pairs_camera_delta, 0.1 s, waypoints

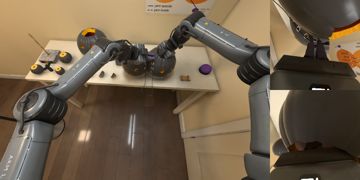R 143 -204 693, -43 32 85, 49 87 -8, 2. L 95 -191 603, 77 -7 64, -12 -99 4, 12. Base. Camera 634, 0 -46 -89

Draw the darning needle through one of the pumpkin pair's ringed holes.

R: position x=+4 y=+0 z=+2 rotation rx=+0.4 ry=+2.0 rz=-0.2 grip=-2 | L: position x=-2 y=+1 z=-14 rotation rx=+0.2 ry=+0.1 rz=+0.4 | base forward=+0 left=-1 turn_left=+0.0
